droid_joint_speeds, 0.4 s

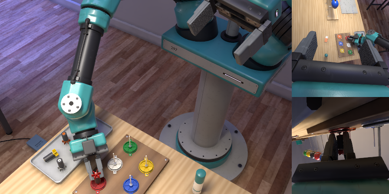R joints -12 65 66 54 27 82, 798 56 41, 40 71 -58, -87 50 0, 15. L joints -8 4 119 -90 8 -107, 617 242 473, 85 -16 -51, -17 -98 3, 94. Camera 1012 425 769, -52 -45 -72, -66 76 0

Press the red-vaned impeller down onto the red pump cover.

[0.00, 0.00, 0.00, 0.01, 0.00, -0.01, 0.65, 0.00, 0.00, 0.00, 0.00, 0.00, 0.00, 0.00]
